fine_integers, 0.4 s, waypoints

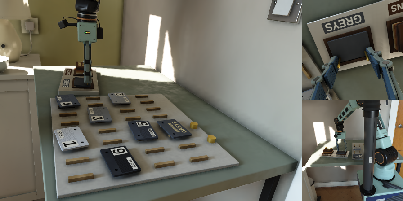R 458 256 52, 2 0 -100, 29 96 0, 63. Base. Camera 195 -588 319, 50 78 -37, 86 -50 11
45791,25616,5180,4610,30903,39,6347,0,0,0

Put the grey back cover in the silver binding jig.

45697,25546,5844,4511,30179,-157,5768,-1,1,0
